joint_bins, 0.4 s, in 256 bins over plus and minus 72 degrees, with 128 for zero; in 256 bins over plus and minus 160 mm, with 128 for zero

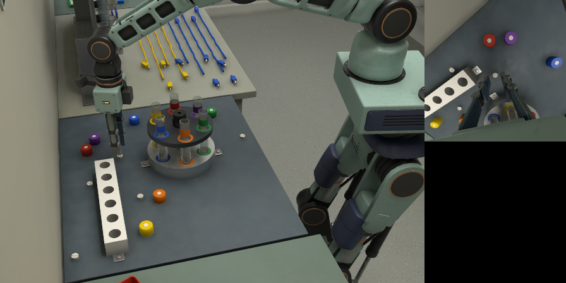R joints -10 66 -16 58 18 57 1, 681 36 50, 0 1 -100, -12 -99 -1, 30. Torso joints 422. Camera 462 1125 853, -2 -80 -59, -100 3 -1

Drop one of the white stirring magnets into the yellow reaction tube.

127 132 125 127 132 126 126 56 128
